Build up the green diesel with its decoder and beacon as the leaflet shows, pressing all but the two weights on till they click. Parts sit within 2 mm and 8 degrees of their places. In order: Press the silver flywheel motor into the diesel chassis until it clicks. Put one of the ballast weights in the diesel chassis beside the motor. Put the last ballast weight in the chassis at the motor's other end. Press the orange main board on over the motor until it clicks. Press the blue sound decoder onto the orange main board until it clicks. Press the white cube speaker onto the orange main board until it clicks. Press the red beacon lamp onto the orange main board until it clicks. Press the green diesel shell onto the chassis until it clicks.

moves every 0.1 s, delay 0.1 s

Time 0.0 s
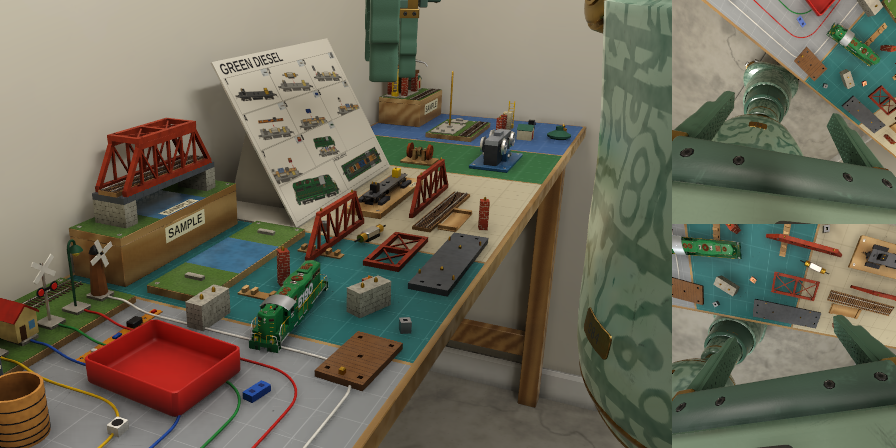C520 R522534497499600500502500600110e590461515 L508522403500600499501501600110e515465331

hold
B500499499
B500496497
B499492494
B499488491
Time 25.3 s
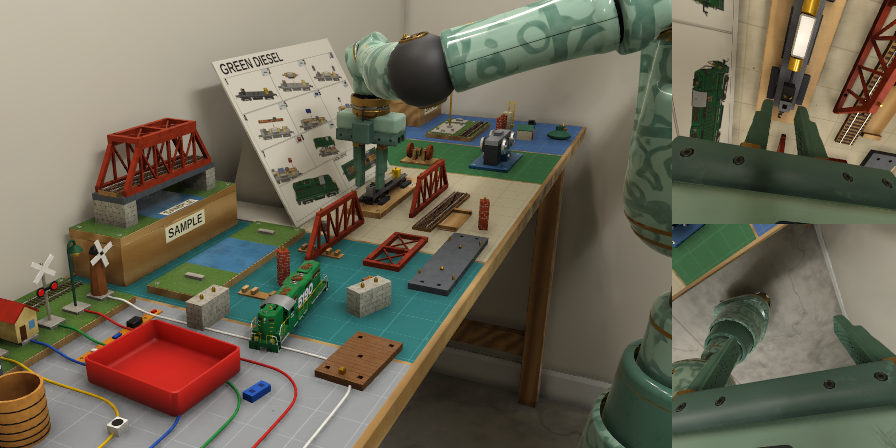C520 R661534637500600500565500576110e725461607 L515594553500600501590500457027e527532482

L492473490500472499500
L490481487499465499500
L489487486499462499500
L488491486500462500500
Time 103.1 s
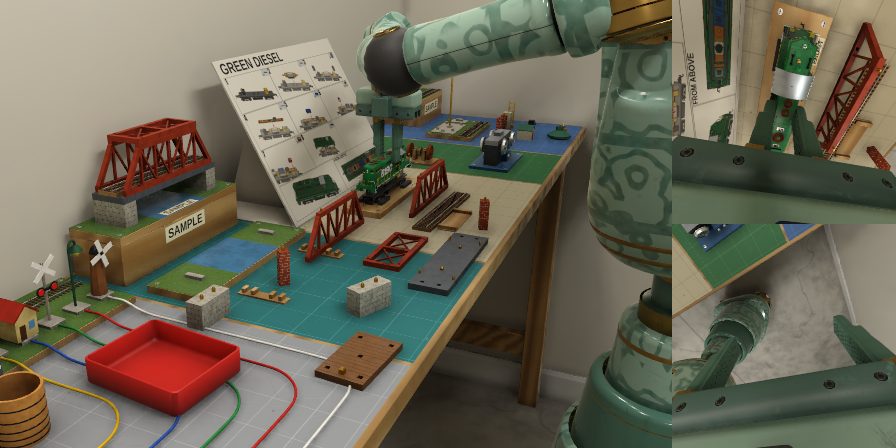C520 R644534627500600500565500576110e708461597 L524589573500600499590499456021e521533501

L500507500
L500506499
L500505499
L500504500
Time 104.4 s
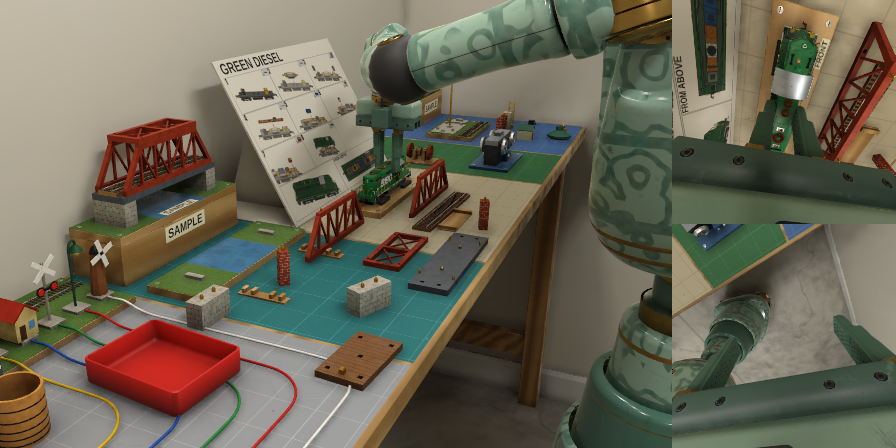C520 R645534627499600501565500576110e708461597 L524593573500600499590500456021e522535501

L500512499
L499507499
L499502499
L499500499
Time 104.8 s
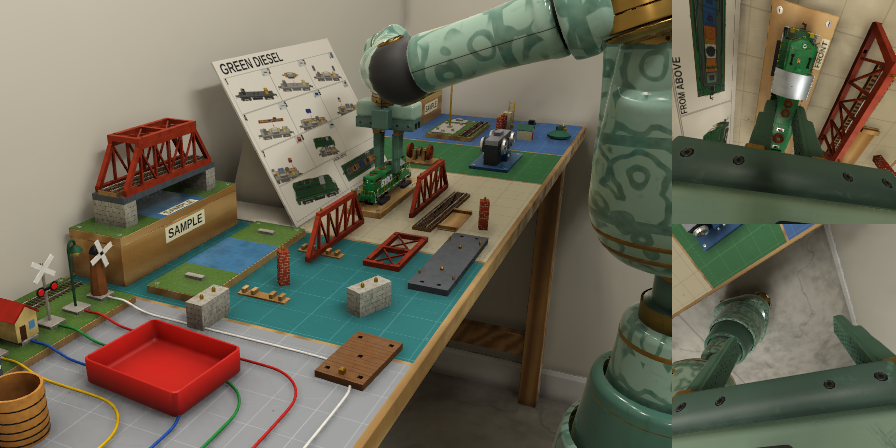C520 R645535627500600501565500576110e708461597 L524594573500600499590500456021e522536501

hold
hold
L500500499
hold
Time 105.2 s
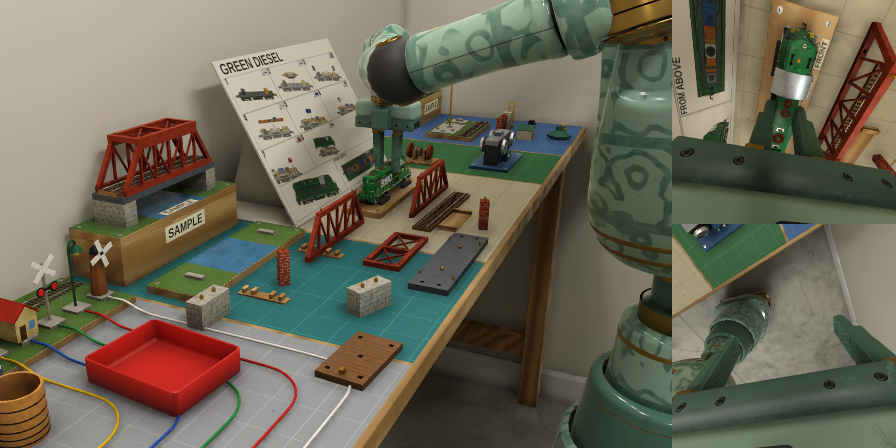C520 R644534627500600500565500576110e708461597 L524594573501600499590499456021e522536501

L500498499
L500495499
hold
L500496499
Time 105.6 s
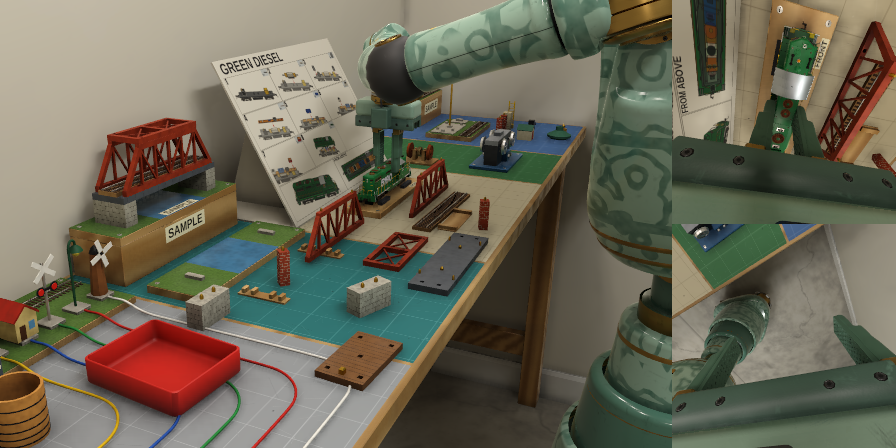C520 R644534627500600500565500576110e708461597 L523593573501600499590499456021e522535501

hold
hold
L500500500
L500502500500500500516
hold
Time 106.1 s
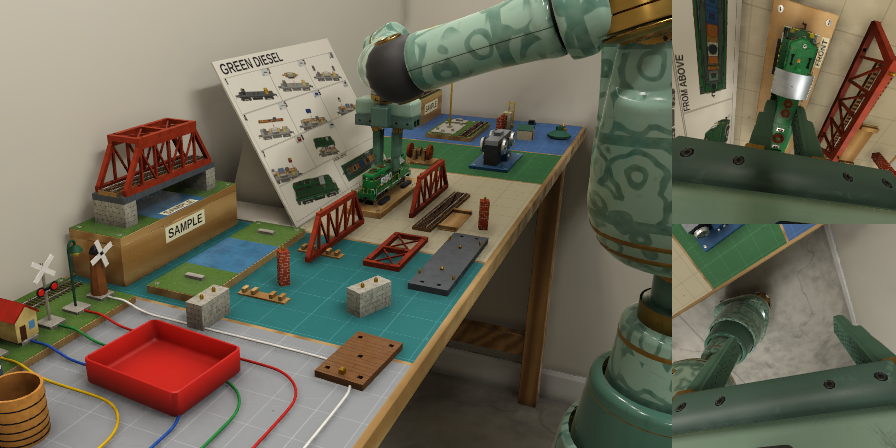C520 R644534627500600500565500576110e708461597 L523593573500600499590499456021e522535501

hold
hold
hold
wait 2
L501500500500500500495
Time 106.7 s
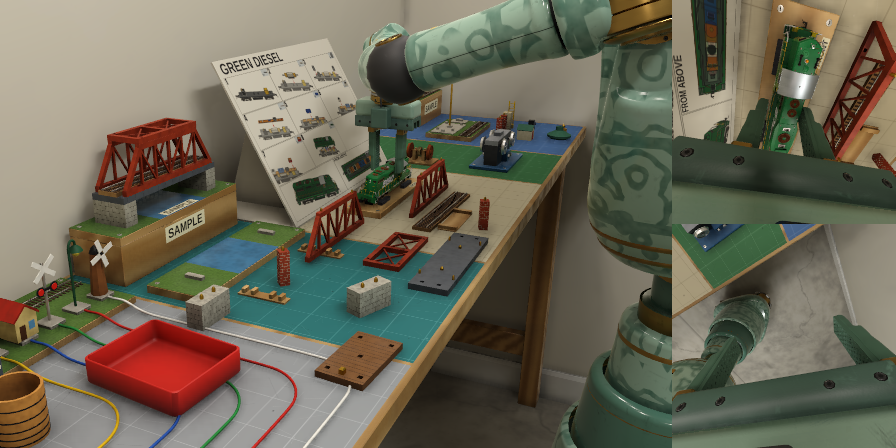C520 R644534627500600500565500576110e708461597 L523593572500600499590499456037e522535501

hold
L500500499500500500495
hold
L499499500500500500495
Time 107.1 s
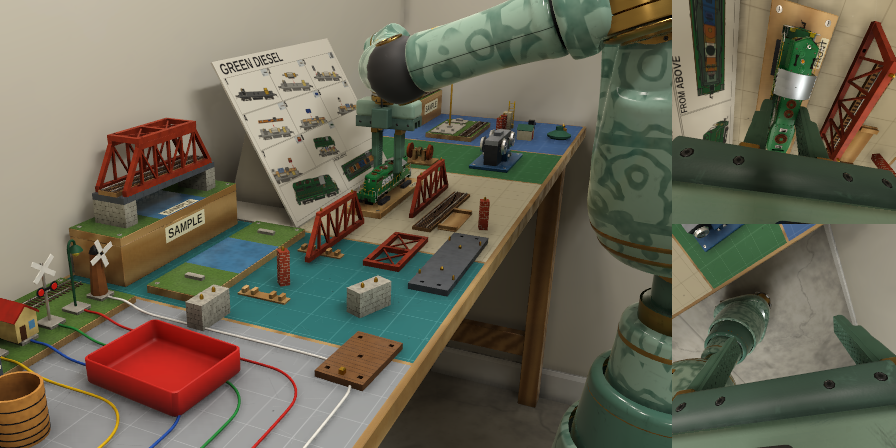C520 R644534627500600500565500576110e708461597 L524593573500600499590499456028e522535501

hold
L500500500500500500495
hold
L501500499500500500495
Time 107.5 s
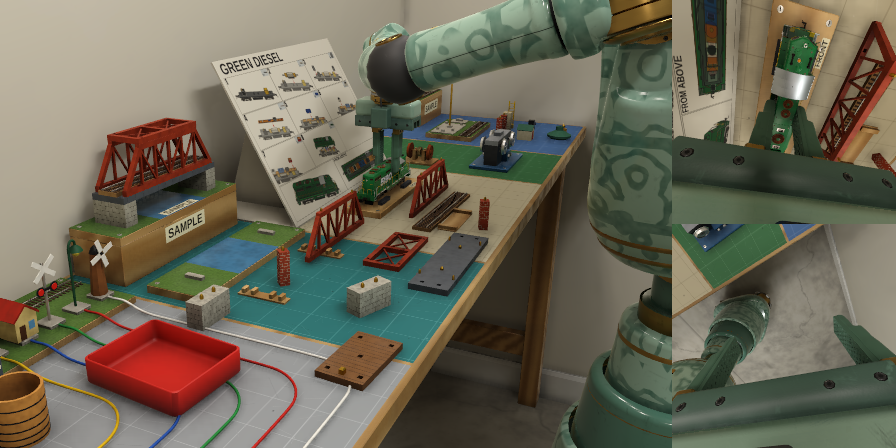C520 R644534627500600500565500576110e708461597 L523593573501600499590499456021e522535501

Le502503499
L501499499500500500495
L501501499
L501502499500500500516
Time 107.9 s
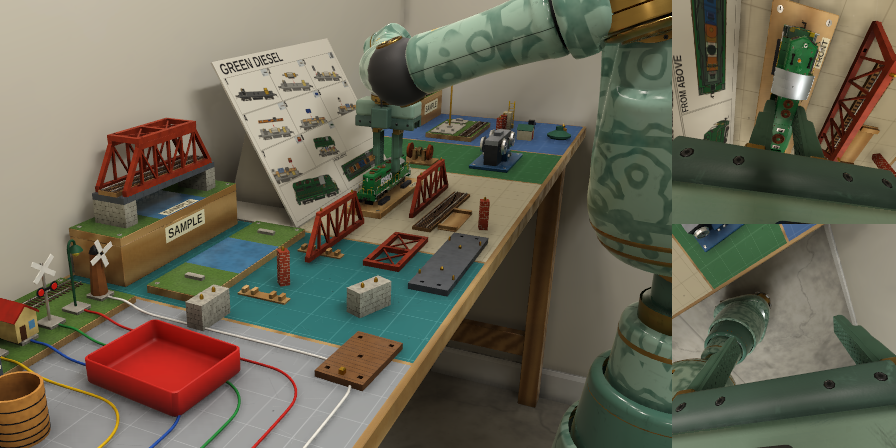C520 R644534627500600500565500576110e708461598 L524593572500600499590499456021e522536501

hold
hold
hold
hold
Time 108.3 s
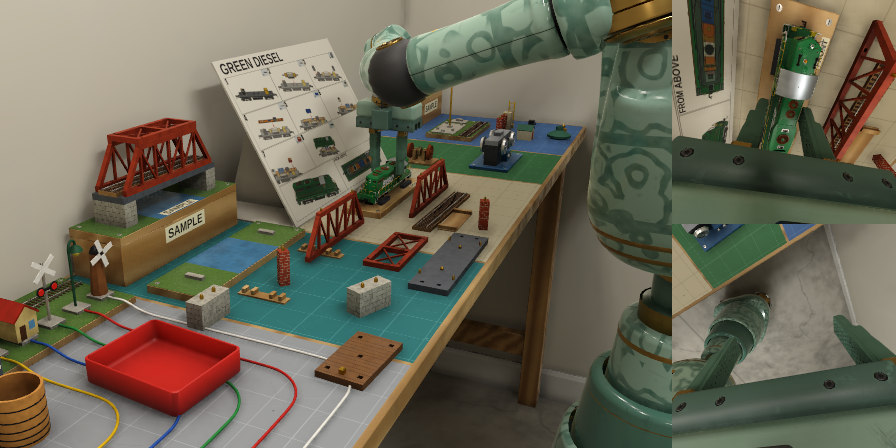C520 R644534627500600500565500576110e708461598 L524594572500600499590499456037e523536501

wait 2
L500500500500500500495
hold
L501500500500500500495
hold
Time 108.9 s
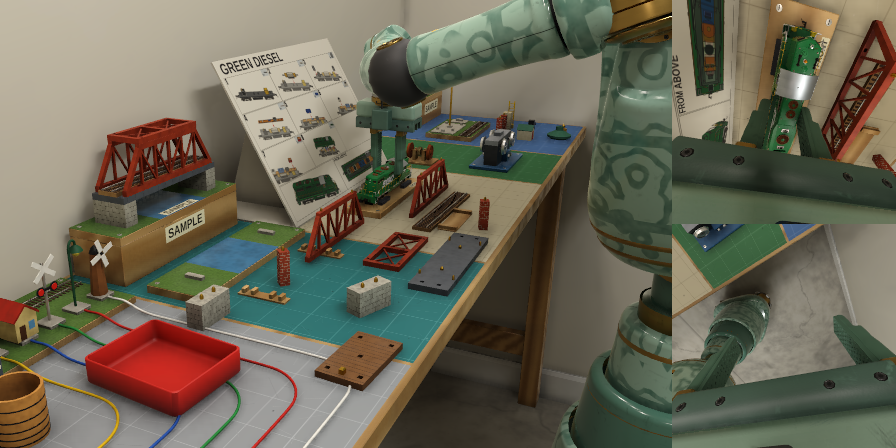C520 R644534627500600500565500576110e708461598 L524594572500600499590499456032e523536501

L500499500500500500495
hold
L500500499500500500495
L500500499
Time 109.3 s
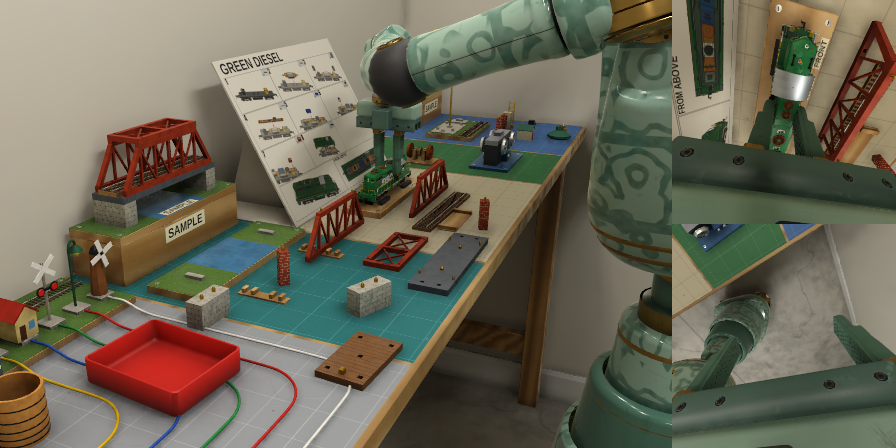C520 R644534627500600500565500576110e708461598 L524594572500600499590499456023e523536501

L500499499500500500495
L500498499
L500496500500500500504
L500496500
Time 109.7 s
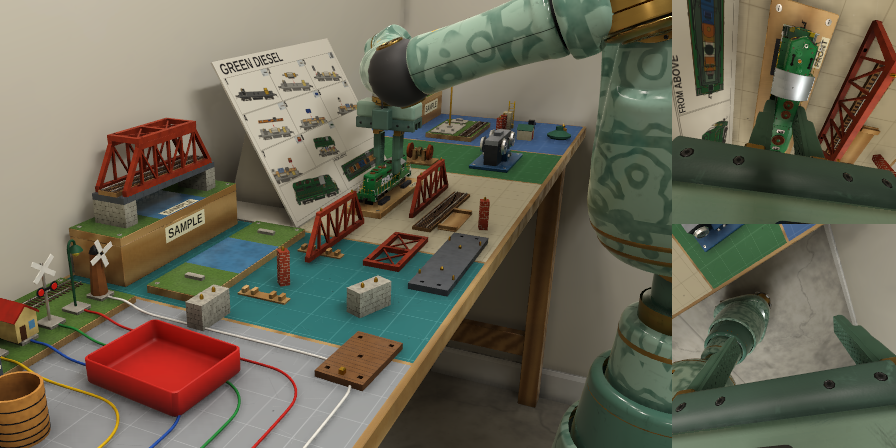C520 R644534627500600500565500576110e708461598 L524594572500600499590499456021e522536501

hold
hold
L501498500
L502499500
L502500500
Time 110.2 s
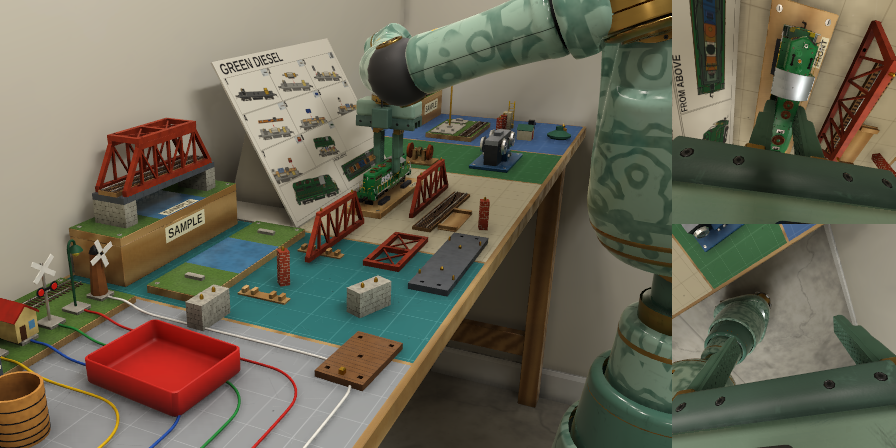C520 R644534627500600500565500576110e708461598 L524593572500600499590499456021e522536501

L501501500
L500501500
L500501500
hold
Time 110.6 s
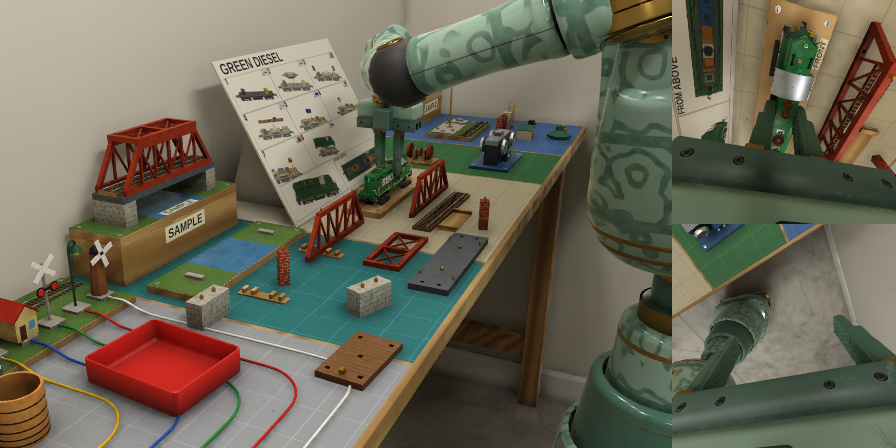C520 R644534627500600500565500576110e708461598 L524594573500600499590499456021e523536501

L500499499
hold
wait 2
L501500500500500500516
hold
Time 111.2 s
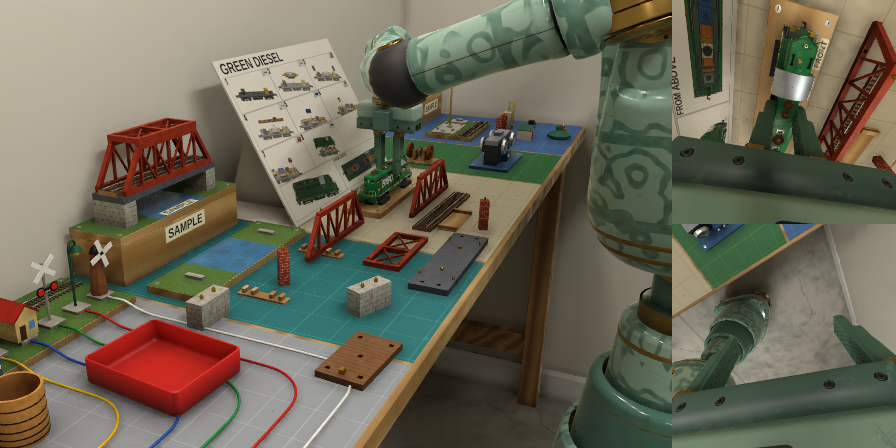C520 R644534627500600500565500576110e708461598 L524594573500600499590499456021e523537501

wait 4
L500499499
L500498499
L500491499
L500482499
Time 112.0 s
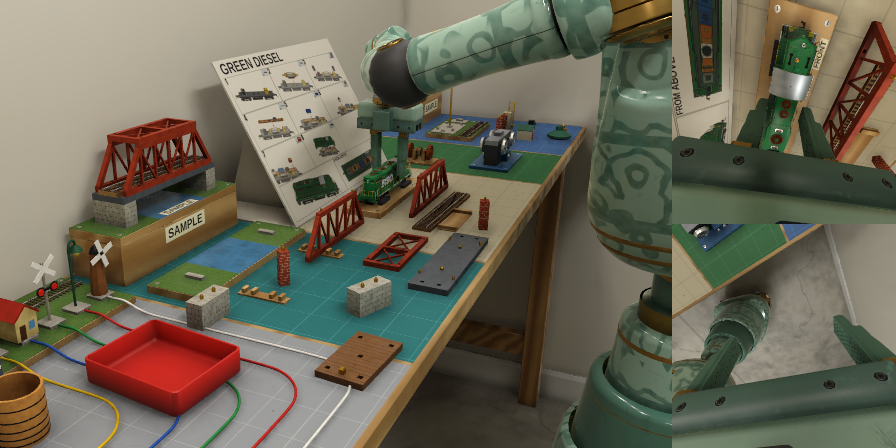C520 R644534627500600500565500576110e708461598 L524594572500600499590499456037e523536501

L501470498
L501460494
L502457485
L503459475
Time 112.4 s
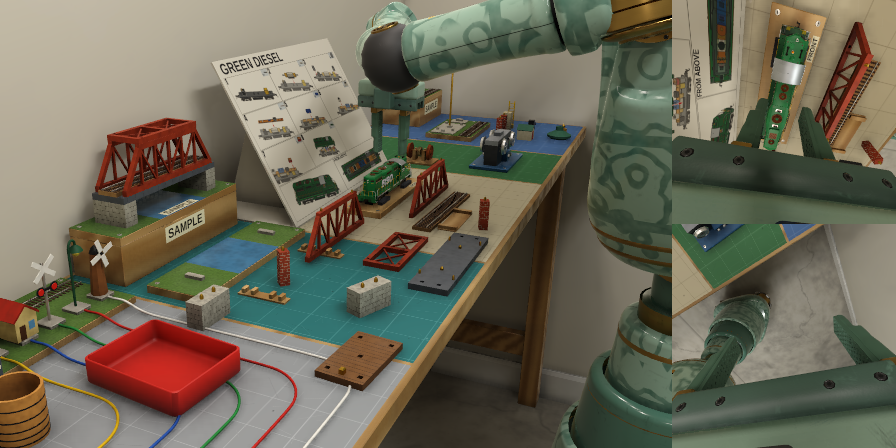C520 R644534627500600500565500576110e708461598 L524582571500600499590500456037e519530500

L503468467
L503478464
L503486468
L503492477
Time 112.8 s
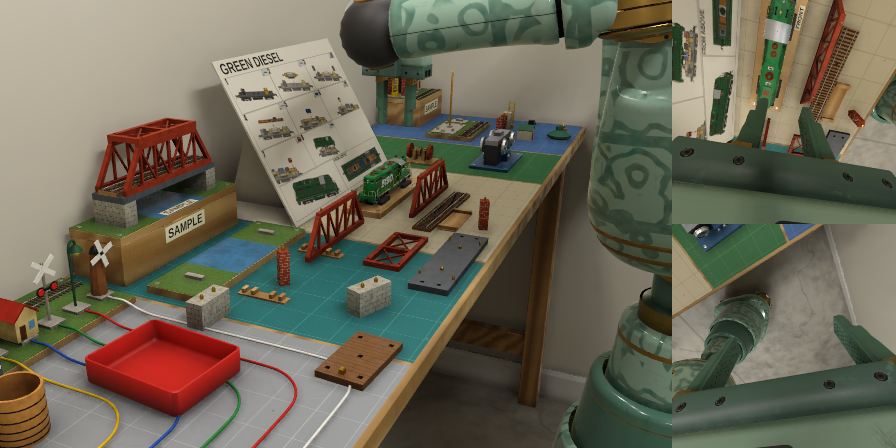C520 R644534627500600500565500576110e708461598 L526568559500600500590500456037e512521489

L502497488
hold
hold
L500500500499500500500
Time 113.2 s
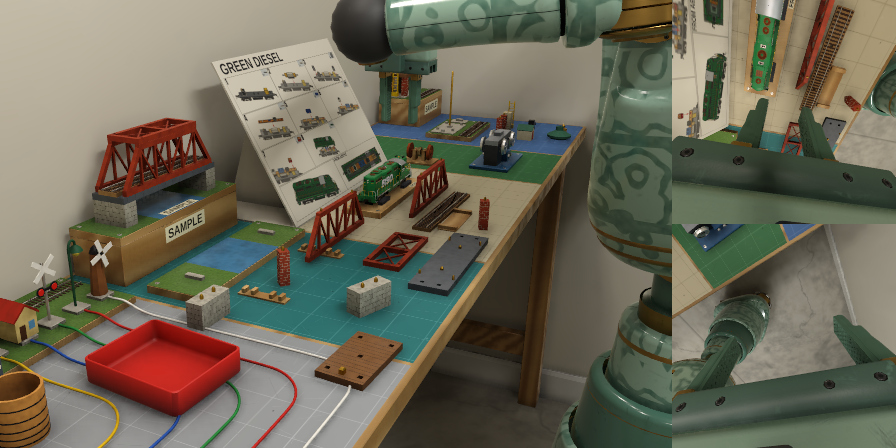C520 R644534627500600500565500576110e708461598 L526566553500600499590500456037e510519483

hold
hold
hold
hold
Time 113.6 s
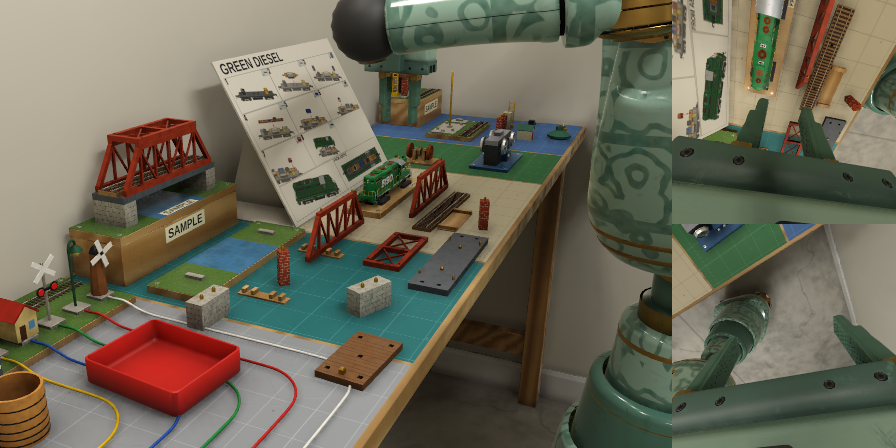C520 R644534627500600500565500576110e708461598 L526566553500600499590499456037e510519484

hold
hold
hold
hold
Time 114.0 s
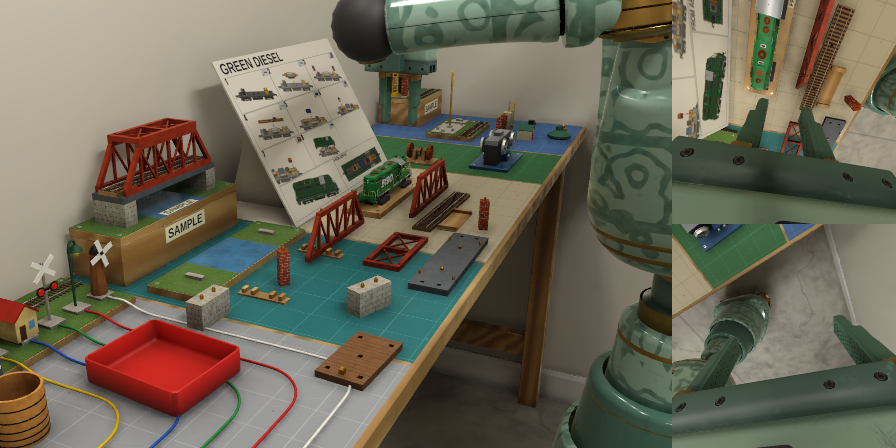C520 R644534627500600500565500576110e708461598 L526566553500600499590499456037e510519484

hold
hold
hold
hold
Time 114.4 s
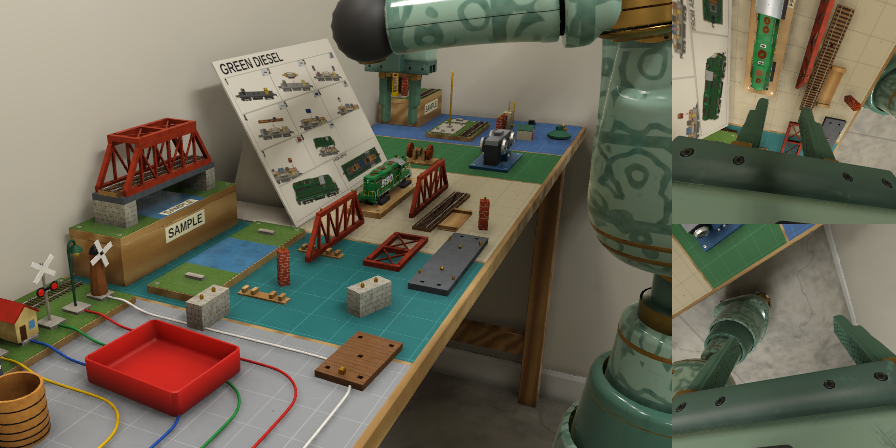C520 R644534627500600500565500576110e708461598 L526566553500600499590499456037e510519484

done
